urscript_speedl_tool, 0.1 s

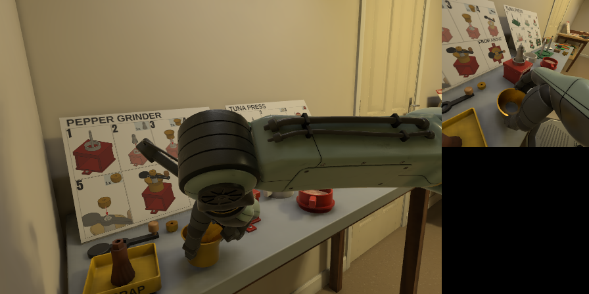R -40 246 390, -39 88 27, 57 0 82, 54, tips 19 19 148, 30 96 149, 8 88 150, -13 49 71. Camera 1152, -1 20 98, 100 5 0

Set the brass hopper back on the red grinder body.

speedl(in_tool([0.074, 0.024, -0.133, 0.04, 0.00, -0.08]), a=5)
rq_move(169)
set_thumb([0.000, 0.000, 0.000])
set_index([0.000, 0.000, 0.000])
set_middle([0.000, 0.000, 0.000])
set_ring([0.000, 0.000, 0.000])
